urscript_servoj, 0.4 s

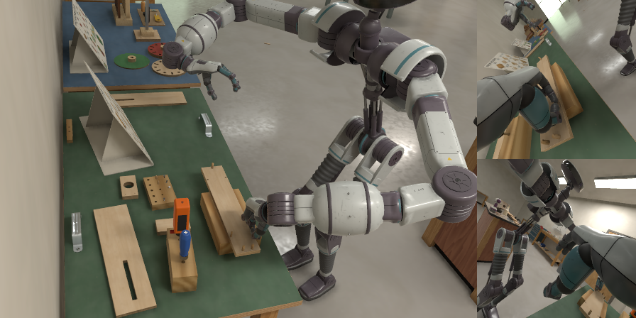R joints 98 74 -93 100 -22 95 74, 454 -329 1036, -39 51 -77, -44 63 64, 96, tips 21 0 153, 29 117 155, 6 117 154. L joints 92 58 -87 93 119 -59 -85, 673 252 880, 12 -9 -99, 21 98 -7, 0, tips 24 -47 133, 27 -68 135, 9 -56 79. Torso joints 488. Base. Camera 1323 1001 1888, -48 -64 -60, -85 51 13
servoj([1.7093, 1.2991, -1.6237, 1.7531, -0.3867, 1.6587, 1.2972]) # right
rq_move(48) # right
set_thumb([0.021, 0.000, 0.153]) # right
set_index([0.029, 0.117, 0.155]) # right
set_middle([0.006, 0.117, 0.154]) # right
servoj([1.6041, 1.0207, -1.5109, 1.6198, 2.0838, -1.0242, -1.4914]) # left
rq_move(255) # left
set_thumb([0.024, -0.047, 0.133]) # left
set_index([0.027, -0.068, 0.135]) # left
set_middle([0.009, -0.056, 0.079]) # left
set_torso([0.488])
set_base([0.000, 0.000, 0.0000])

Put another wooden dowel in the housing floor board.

servoj([1.7095, 1.3000, -1.6236, 1.7540, -0.3868, 1.6586, 1.2973]) # right
rq_move(47) # right
set_thumb([0.021, -0.001, 0.153]) # right
servoj([1.6071, 1.0225, -1.5097, 1.6250, 2.0805, -1.0261, -1.4845]) # left
set_thumb([0.026, -0.051, 0.131]) # left
set_index([0.028, -0.064, 0.133]) # left
set_base([0.000, 0.000, -0.0002])
